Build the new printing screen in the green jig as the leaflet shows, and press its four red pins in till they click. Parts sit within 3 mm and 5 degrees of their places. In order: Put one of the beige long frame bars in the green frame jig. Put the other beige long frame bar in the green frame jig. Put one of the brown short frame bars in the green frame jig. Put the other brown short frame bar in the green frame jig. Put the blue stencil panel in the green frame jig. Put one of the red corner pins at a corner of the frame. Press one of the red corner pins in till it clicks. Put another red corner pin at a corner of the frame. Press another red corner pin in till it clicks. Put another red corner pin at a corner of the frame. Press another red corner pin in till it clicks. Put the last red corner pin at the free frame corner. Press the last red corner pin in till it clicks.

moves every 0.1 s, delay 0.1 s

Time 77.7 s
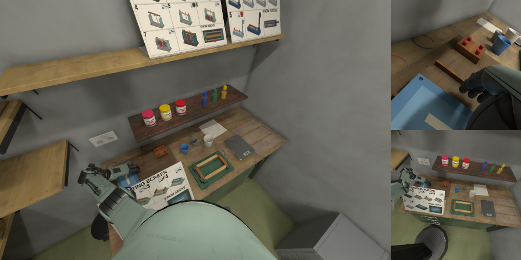C547 R382719348491599509576501564115t518474640i527636643m505639642r484638638e437631281 E498547

Rt501500499i500502498
hold
hold
R502506500501501501500
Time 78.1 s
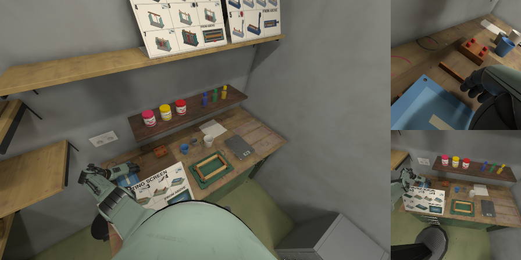C547 R381719348490599509575501566115t519475640i527638641m505639642r484639638e437631281 E498547

R503511501502501502500t500499500
R504510501502501501500
R506505501501502500500
R508501501500505500500
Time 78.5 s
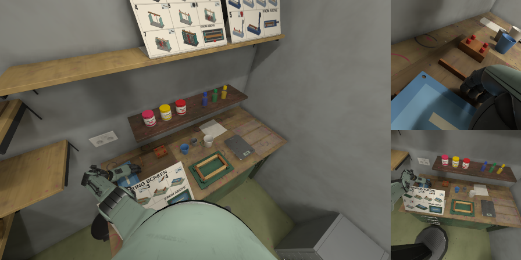C547 R383723349489599512576501565115t519474640i527638641m505639642r484639638e437631281 E498547

R512501500499508500500
R515500500499510500500
R516500501500511500500
R514500501499509499500
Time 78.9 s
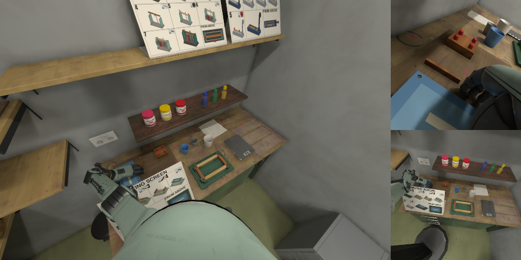C547 R388723349491599512584501555115t519474640i527638641m506638642r484639638e438631282 E498547

R512499502497506499500
R507496502496504500500
R503493501495502500500
R500488500494500499500
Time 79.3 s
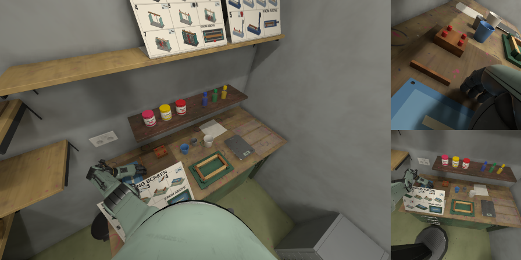C547 R392723350492599510588502547115t519474640i527638641m505638642r484639638e439631284 E498547

R499485499493499499500
R501487495491499499500
R504492491490499498500
R505494489489499497500
